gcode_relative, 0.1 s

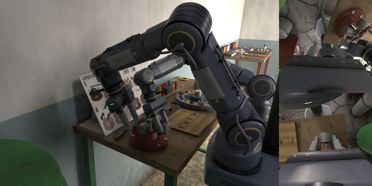R 352 130 941, -46 0 -89, 0 100 0, 44. L 392 296 1025, -31 -25 -92, 26 -95 17, 54. Base. Camera -25 840 1375, 54 -77 -34, -82 -58 1

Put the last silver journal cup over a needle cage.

T1 G91 G1 X3.1 Y-0.4 Z0.1 A0.0 B0.0 C0.0 S34.4
